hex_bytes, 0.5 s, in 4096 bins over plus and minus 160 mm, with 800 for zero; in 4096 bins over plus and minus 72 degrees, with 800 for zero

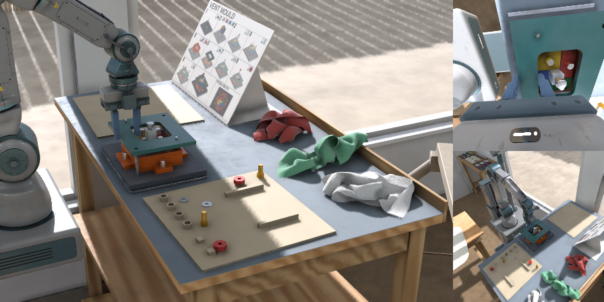R -249 722 1635, 0 100 -1, 91 1 41, 40. Base. Camera 1674, 0 43 90, 100 0 0

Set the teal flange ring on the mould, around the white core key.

8058178858877FB7FFB96800800800
